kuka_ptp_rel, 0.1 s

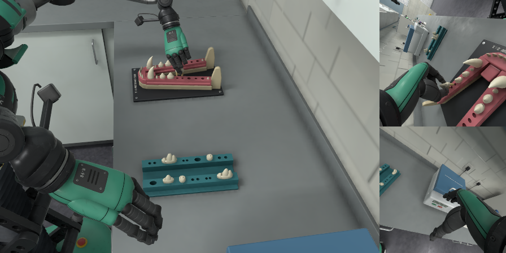R joints 69 70 -32 123 -105 99 -138, 427 -278 323, 0 0 -100, 100 0 0, 96, tips 15 -12 123, 21 106 124, 4 106 125, -13 107 122, -28 104 102. L joints 78 79 -84 79 130 -66 -107, 485 430 92, 34 1 -94, -5 100 -1, 2, tips 15 -34 124, 16 -58 126, 6 -44 66, -10 -41 59, -22 -41 54. Torso joints 328. Camera 537 -549 800, -1 70 -71, 100 4 3

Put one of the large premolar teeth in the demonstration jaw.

L: PTP_REL {A1 -0.34, A2 -0.14, A3 -0.03, A4 -0.26, A5 0.41, A6 0.18, A7 -0.42}
L: GRIP(0.1)
